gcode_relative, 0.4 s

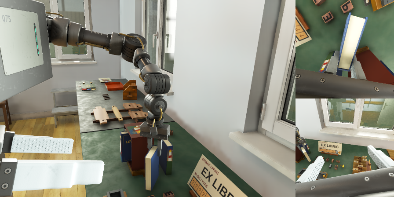R 410 -427 469, 84 46 -30, 53 -81 24, 110. L 536 126 142, 2 -1 -100, -94 33 -2, 27. Camera 494 -650 611, 1 96 -29, 100 -1 2

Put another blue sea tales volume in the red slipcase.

T2 G91 G1 X-31.0 Y12.0 Z55.4 A-8.8 B-5.6 C14.1 S0.0
